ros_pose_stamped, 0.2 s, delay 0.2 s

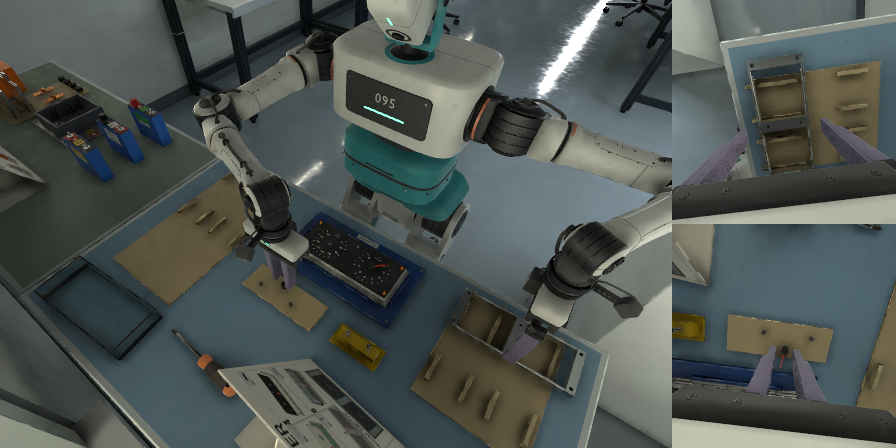R 472 -22 40, 0 0 -100, 2 -100 0, 29. L 280 438 68, 0 0 -100, 100 3 0, 128. Base. Camera 755 340 748, -52 -40 -76, -61 79 1
right_pose: {position: {x: 0.4720, y: -0.0223, z: 0.0401}, orientation: {x: -1.000, y: -0.011, z: 0.000, w: 0.001}}
right_gripper: {position: 0.0286}
left_pose: {position: {x: 0.2800, y: 0.4378, z: 0.0678}, orientation: {x: 0.695, y: 0.719, z: 0.000, w: 0.000}}
left_gripper: {position: 0.1276}
base: {forward: 0.0000, left: 0.0000, turn_left: 0.000}

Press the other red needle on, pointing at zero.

right_pose: {position: {x: 0.4730, y: -0.0245, z: 0.0251}, orientation: {x: -0.999, y: 0.040, z: -0.002, w: 0.000}}
base: {forward: -0.0001, left: 0.0000, turn_left: 0.000}
